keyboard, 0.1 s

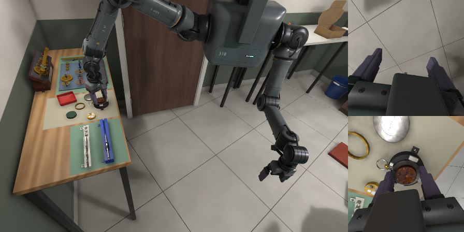R -345 678 769, 0 100 0, 58 0 82, 54. L 543 797 409, 0 100 0, -100 0 1, 94. Camera 1566, 6 71 70, 100 -9 0

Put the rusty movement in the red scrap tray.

R> x40
